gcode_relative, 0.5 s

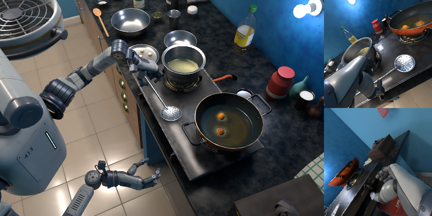R 394 170 69, 41 90 -16, 91 -41 -1, 46, tips 15 17 125, 21 77 125, 4 77 125, -13 77 121, -27 78 109. L 272 475 169, 12 -11 -99, -73 -69 -1, 14, tips 18 -26 106, 17 -68 107, 6 -43 74, -10 -40 66, -21 -39 60. Camera 578 -249 1049, -20 57 -80, 94 35 1

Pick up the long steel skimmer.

T1 G91 G1 X-7.7 Y-15.2 Z4.9 A0.0 B0.0 C0.0 S45.2
T1 M100 (little) 0.0 1.1 0.2
T2 G91 G1 X-18.2 Y35.1 Z-38.0 A-1.2 B0.1 C10.9 S14.6
